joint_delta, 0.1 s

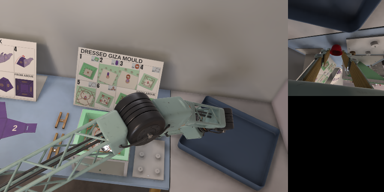R joints 56 69 55 36 89 42, 693 -623 43, 24 70 -67, -94 33 1, 54. Torso joints 148. Camera -108 -509 1126, 68 -2 -73, 9 -99 10

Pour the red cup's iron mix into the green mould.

R500500510502488495499
